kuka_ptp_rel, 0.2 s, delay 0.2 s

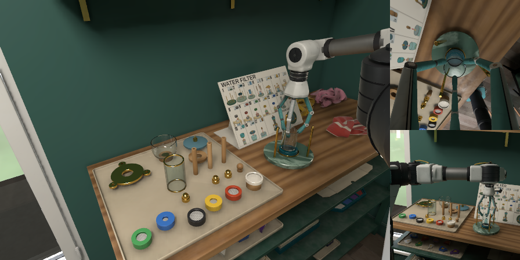R joints 83 128 -96 89 -85 77 5, 109 -726 114, 0 0 -100, -72 70 0, 52, tips 0 -32 199, 27 15 199, -30 16 199. Torso joints 391. Base. Camera 197 157 575, 28 -84 -47, -95 -29 -6

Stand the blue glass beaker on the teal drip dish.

PTP_REL {A1 0.09, A2 -0.24, A3 -0.66, A4 -0.25, A5 0.00, A6 -0.58, A7 -0.05}
GRIP(37.4)
